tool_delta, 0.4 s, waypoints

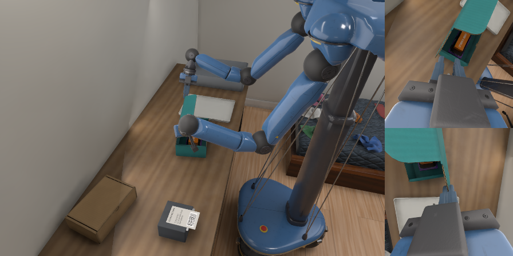R -33 817 1304, -16 91 -37, -99 -14 9, 2. L -32 792 951, -10 74 67, 97 -7 22, 25. Base. Camera 1004, 0 63 78, 100 -1 0

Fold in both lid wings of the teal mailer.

R500500500500500500498 L507485500513473523503 B500500500
